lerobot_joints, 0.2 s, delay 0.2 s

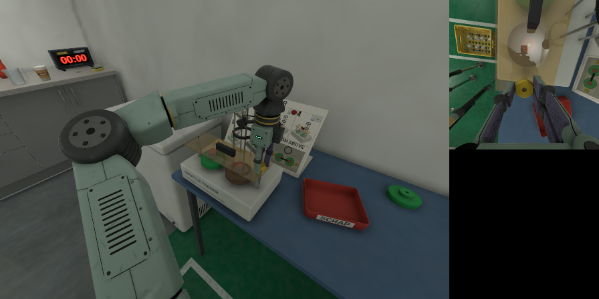R joints -21 113 77 102 65 96 -124, 606 -266 145, 0 0 -100, 63 -77 0, 33. Torso joints 619. Base. Camera 239 -27 514, 76 -25 -59, -31 -95 0
{"j1.pos": -21.3, "j2.pos": 112.9, "j3.pos": 77.2, "j4.pos": 102.4, "j5.pos": 64.6, "j6.pos": 96.4, "j7.pos": -124.5, "grip.pos": 28, "t1.pos": 619.1, "forward.pos": 0.0, "left.pos": 0.0, "turn_left.pos": 0.0}

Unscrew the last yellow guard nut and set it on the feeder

{"j1.pos": -21.9, "j2.pos": 116.0, "j3.pos": 79.5, "j4.pos": 102.2, "j5.pos": 62.3, "j6.pos": 93.6, "j7.pos": -158.6, "grip.pos": 20, "t1.pos": 619.4, "forward.pos": -0.1, "left.pos": 0.0, "turn_left.pos": 0.0}
